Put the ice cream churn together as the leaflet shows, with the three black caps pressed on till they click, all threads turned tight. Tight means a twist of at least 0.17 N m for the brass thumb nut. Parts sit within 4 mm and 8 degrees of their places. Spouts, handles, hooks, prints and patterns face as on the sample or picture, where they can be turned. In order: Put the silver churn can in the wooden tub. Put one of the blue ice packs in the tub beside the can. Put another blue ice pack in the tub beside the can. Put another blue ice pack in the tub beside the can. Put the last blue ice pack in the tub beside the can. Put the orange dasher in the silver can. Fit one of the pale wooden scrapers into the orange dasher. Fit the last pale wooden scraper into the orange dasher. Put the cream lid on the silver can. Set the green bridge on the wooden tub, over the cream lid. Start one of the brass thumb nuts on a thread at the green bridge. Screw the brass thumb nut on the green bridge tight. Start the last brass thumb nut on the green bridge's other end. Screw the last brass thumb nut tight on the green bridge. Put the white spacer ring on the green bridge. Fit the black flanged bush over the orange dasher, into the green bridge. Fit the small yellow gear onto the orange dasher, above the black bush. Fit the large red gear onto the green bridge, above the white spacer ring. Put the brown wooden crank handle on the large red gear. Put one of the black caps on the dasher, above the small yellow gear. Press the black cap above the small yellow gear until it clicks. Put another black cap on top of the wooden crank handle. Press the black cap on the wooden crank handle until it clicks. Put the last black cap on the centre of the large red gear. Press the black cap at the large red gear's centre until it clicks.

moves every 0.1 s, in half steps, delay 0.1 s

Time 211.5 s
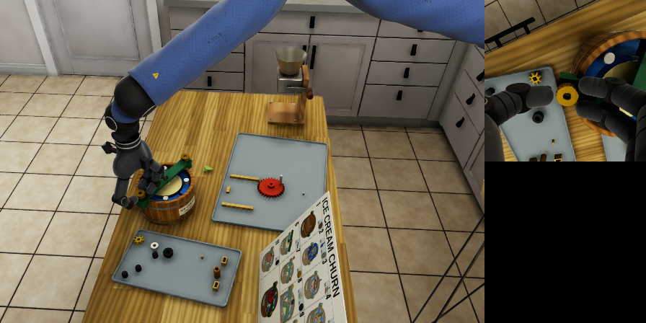C542 R435707445500600500543500590026t500475659i515524660m485524660e535565464

R504496495500406500500
R505496497500414500500
R504496498500430500500
R504498498500450500500
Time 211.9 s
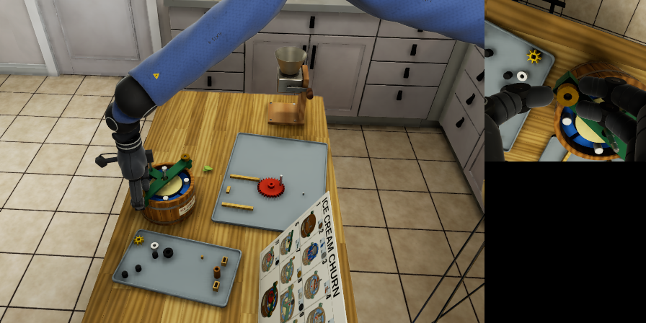C542 R436707445500600500477500597026t500475659i515524660m485524660e535565464

R504498498500470500500
hold
R501496498
R501496498500500500500
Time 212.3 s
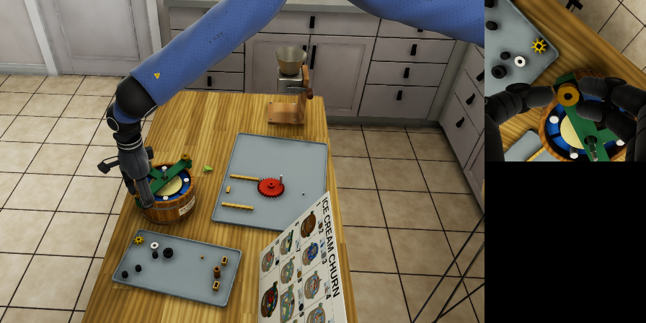C542 R436707445500600500453500588026t500475659i515524660m485524660e535565465

hold
hold
R503498497500502500500t500505500i500495500m500495500e496522502
R501498496500506500500e496526505
R503498497500518500500i500495500e495530506
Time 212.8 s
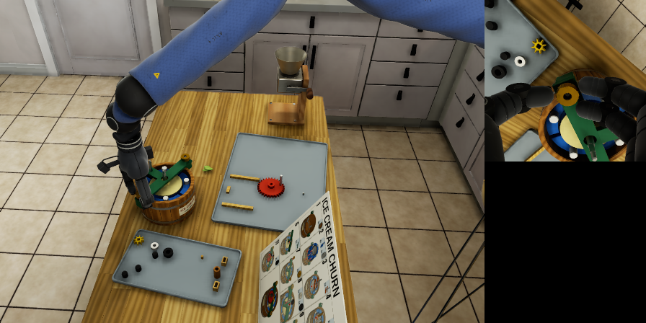C542 R436707445500600500453500588025t500476659i515523660m485523660e535565465

R501496498500532500500t500503500i500495500m500495500
R501498496500552500500t500498500i500499500m500495500
R501498496500570500500i500501500m500495500
R500498497500592500500t500501499i500498499m500499499
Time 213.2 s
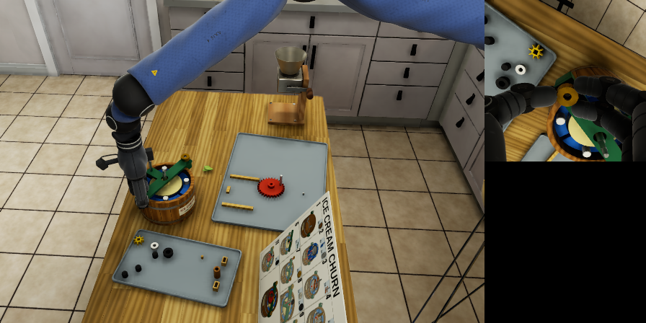C542 R436707445500600500475500597016t500479659i515518661m485518660e535569468

R498498496500608500500t500504498i500496498m500498498
R500500494501616498500t500507496i500494497m500496497
R500498497501616498500t500506497m500495497
R501498498501616498500i500494498m500494498
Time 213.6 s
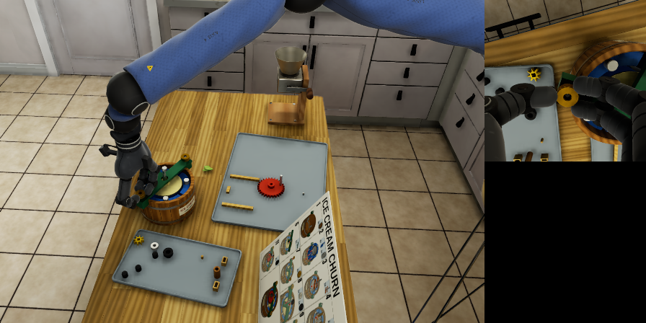C542 R435707445500600500547500588015t500480658i515518660m485518660e535577473

R501498498500616500500m500494498
R501498498500614500500
R501498498500612500500
R501498498501610498500t500505498
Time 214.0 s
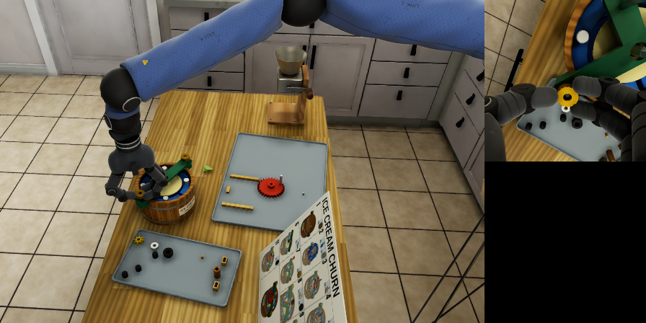C542 R435707446500600500597500524014t500481658i515517660m485517660e535586477

R503498497501610498500e494538492
R503500497500608500500
R504498498500606500500
R504498498500604500500
